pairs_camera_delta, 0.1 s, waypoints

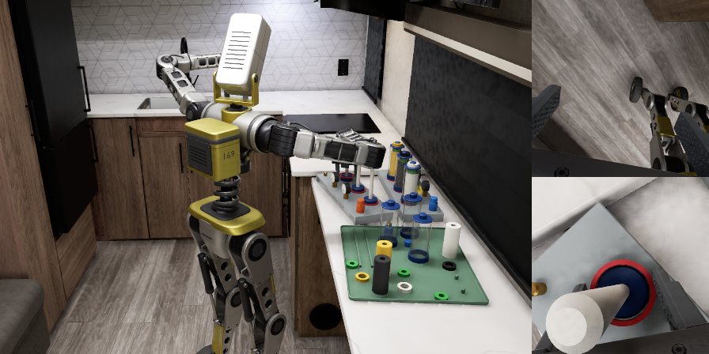R 333 -19 2120, 14 64 76, 96 9 -26, 60. L -128 -306 2243, 1 92 38, 68 27 -69, 110. Base. Camera 862, -1 -93 -38

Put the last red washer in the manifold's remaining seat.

R: position x=+0 y=+4 z=+2 rotation rx=+0.2 ry=+0.1 rz=+0.1 grip=-10 | L: position x=+0 y=+0 z=-1
